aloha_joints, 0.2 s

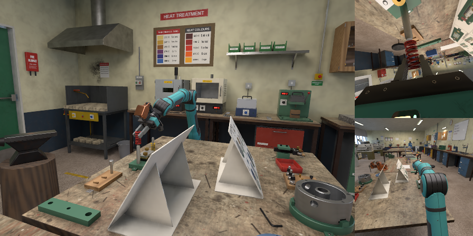R joints -15 24 74 -29 32 36, 1050 201 181, 81 -5 -58, 6 100 0, 30. Base. Camera 1774 945 445, -81 -56 -17, -57 82 2
[-0.258, 0.416, 1.290, -0.511, 0.560, 0.630, 0.27, 0.000, 0.000, 0.000]

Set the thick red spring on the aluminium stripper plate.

[-0.258, 0.417, 1.296, -0.516, 0.554, 0.636, 0.18, 0.000, 0.000, 0.000]
